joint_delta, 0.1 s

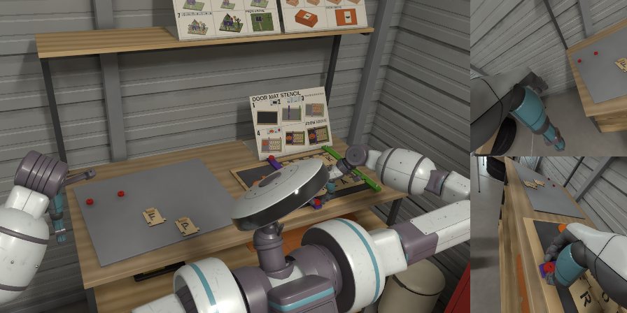R joints 85 104 -50 122 121 -53 -38, 527 -454 49, 0 2 -100, 64 77 2, 30, tips 9 34 152, 30 72 151, 8 96 157. L joints 29 85 60 130 90 -110 46, 455 476 303, 0 1 -100, -97 -26 0, 119, tips 21 14 152, 30 -130 154, 6 -130 154. Torso joints 281. Base. Camera -449 439 1021, 75 -40 -53, -44 -90 6

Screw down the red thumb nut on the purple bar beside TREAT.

R508469507468533429391498t500501500i500500500m500499500 L500499500500500499500500 B500500500
